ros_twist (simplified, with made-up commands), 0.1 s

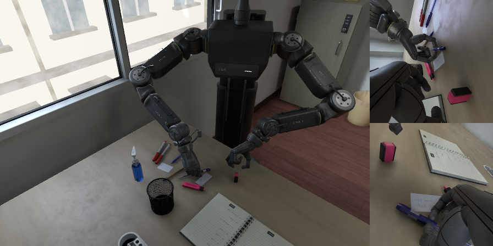R 496 -92 -2, -12 21 -97, 88 48 0, 1, tips 15 28 90, 16 46 91, 5 38 53, -9 36 47, -19 34 43. L 495 64 66, 61 5 -79, -8 100 0, 17, tips 14 -19 91, 14 -60 91, 5 -37 62, -8 -34 56, -18 -33 50. Camera 1175 62 774, -77 -23 -59, -26 96 -4

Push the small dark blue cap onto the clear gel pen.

right_twist: {linear: {x: -0.004, y: -0.006, z: 0.009}, angular: {x: 0.00, y: 0.00, z: 0.00}}
right_gripper: {position: 0.004}
right_thumb: {thumb_x: 0.000, thumb_y: 0.000, thumb_z: 0.000}
right_index: {index_x: -0.002, index_y: 0.012, index_z: -0.002}
right_middle: {middle_x: 0.000, middle_y: 0.000, middle_z: 0.000}
right_ring: {ring_x: 0.000, ring_y: 0.000, ring_z: 0.000}
right_little: {little_x: 0.000, little_y: 0.000, little_z: 0.000}
left_twist: {linear: {x: 0.000, y: 0.000, z: 0.000}, angular: {x: 0.00, y: 0.00, z: 0.00}}
left_gripper: {position: 0.017}
left_thumb: {thumb_x: 0.000, thumb_y: 0.000, thumb_z: 0.000}
left_index: {index_x: 0.000, index_y: 0.000, index_z: 0.000}
left_middle: {middle_x: 0.000, middle_y: 0.000, middle_z: 0.000}
left_ring: {ring_x: 0.000, ring_y: 0.000, ring_z: 0.000}
left_little: {little_x: 0.000, little_y: 0.000, little_z: 0.000}
